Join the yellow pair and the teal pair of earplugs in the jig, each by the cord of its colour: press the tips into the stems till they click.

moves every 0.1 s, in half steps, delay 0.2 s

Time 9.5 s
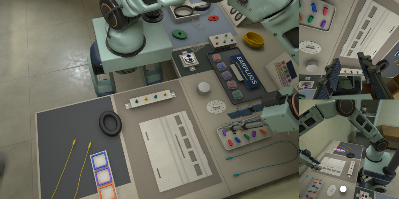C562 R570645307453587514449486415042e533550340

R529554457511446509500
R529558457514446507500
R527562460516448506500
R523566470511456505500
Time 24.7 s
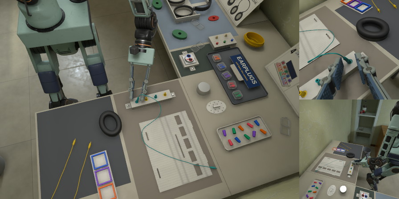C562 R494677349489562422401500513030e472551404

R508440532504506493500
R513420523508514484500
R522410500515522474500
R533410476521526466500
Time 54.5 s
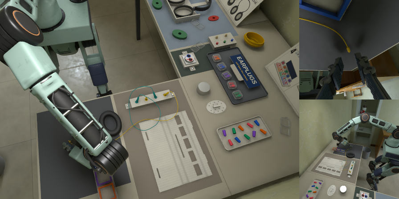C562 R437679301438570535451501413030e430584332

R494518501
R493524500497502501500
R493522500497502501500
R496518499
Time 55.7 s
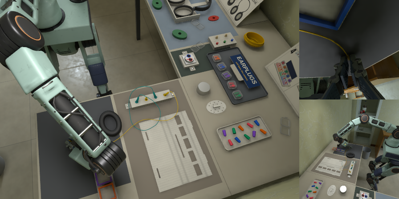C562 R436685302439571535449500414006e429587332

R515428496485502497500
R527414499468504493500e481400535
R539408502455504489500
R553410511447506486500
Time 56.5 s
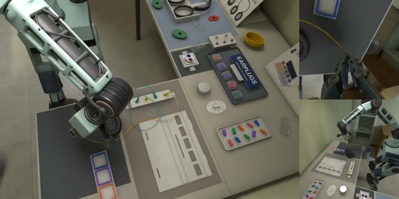C562 R450654303449586500443466425006e426552349

R597454553453508481500e520452574
R598464558455510477500e523464566
R599474561458510472500e528472562
R600484569459512468500e529478560
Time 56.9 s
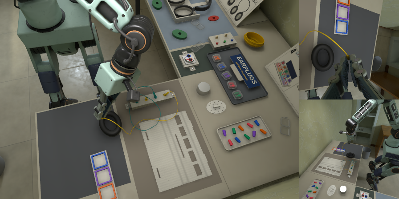C562 R471642314461587469434450444006e430537367

R595496573463514466500e532486553
R586512577466514461500e532494546
R575528579470516456500e535498541
R556544571475516454500e537504532
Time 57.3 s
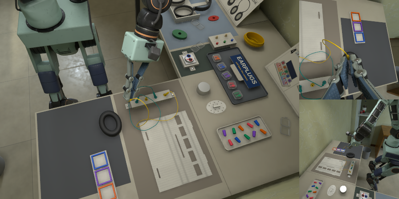C562 R495640332480580444415457468006e439532382

R540556563480516455500e538510526
R522566553485518454500e540516519
R508570542488518456500e543522512
R498576532492514466500
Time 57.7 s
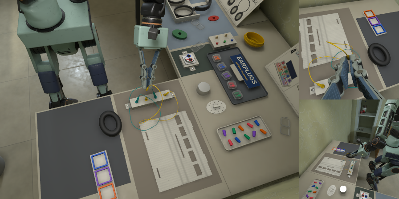C562 R504650344496574433404479483006e445534387

R494576523496508478500
R494564513499504490500
R494548506
R496530499
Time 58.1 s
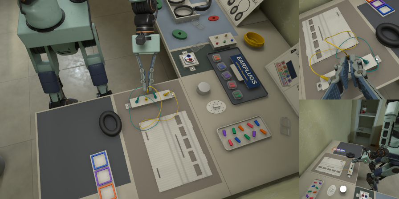C562 R504667351506570429400500492006e458542388

R498514499
hold
hold
R500500500
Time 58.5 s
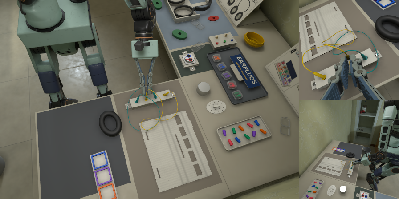C562 R503672351505570429400500492006e460545387

hold
R500502500
R497508501
R497514501
R500516500
R500516500
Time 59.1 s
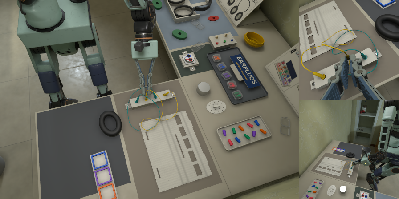C562 R503673351505570429400500492006e461545387

R500516500
R500516500
R500516500
R500518500
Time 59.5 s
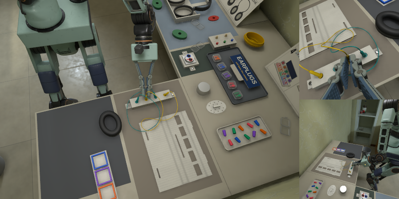C562 R503676351506570429400500492006e464548386

R500518500
R500518500
hold
hold
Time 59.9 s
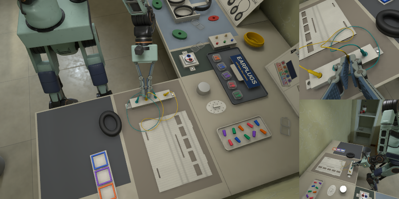C562 R503677351506569428400500492006e465549386

R498508499504500501500
R497502501
hold
hold
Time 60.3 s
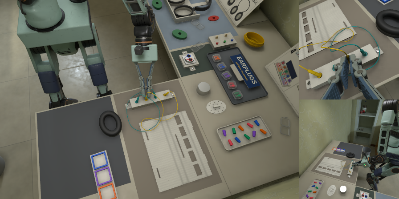C562 R503677351506569428400500492006e465549386

R500500500500500500500
hold
hold
hold
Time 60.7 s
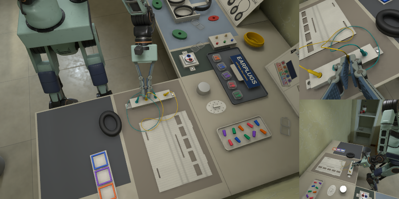C562 R503677351506569428400500492006e465549386

R500500500500500500513
hold
hold
hold
hold
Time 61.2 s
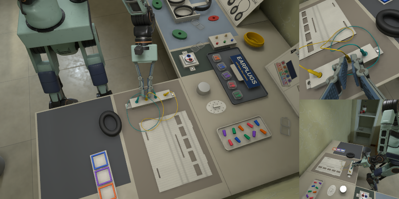C562 R503677351506569428400501492017e465549386

R499494504
R499488512502500501500
R497476522
R496464531
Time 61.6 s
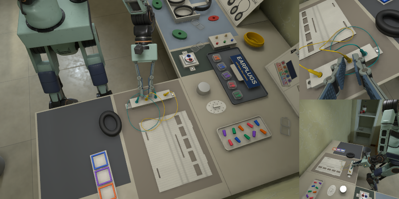C562 R503676352506570429400500492019e464548387

R497452541
R497438548500500500540
R496426550500502500540
R494418549500502500540
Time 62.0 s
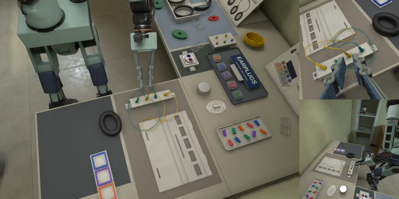C562 R502666361506570429400500492020e458540392

R496416543500500500540
R497420537499500502529
R499436523
R500454514
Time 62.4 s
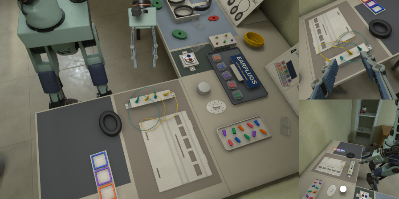C562 R501650369506570429400501492061e448532398

R499476504
R499492502
hold
hold
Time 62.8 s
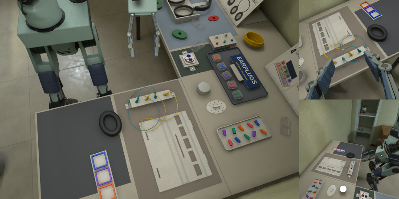C562 R501641372506570429400500492069e441527402

hold
hold
hold
hold
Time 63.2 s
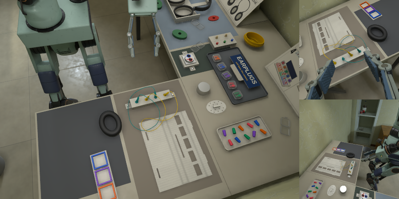C562 R501641372505570429400500492069e441527402

hold
hold
hold
hold
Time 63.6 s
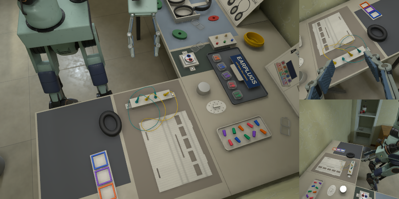C562 R501641372505570429400500492069e441527402

hold
hold
hold
hold
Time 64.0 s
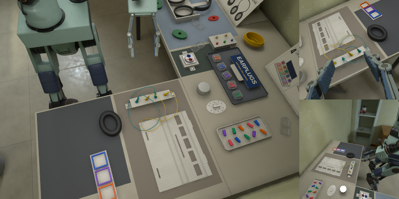C562 R501641372505570429400500492069e441527402

done
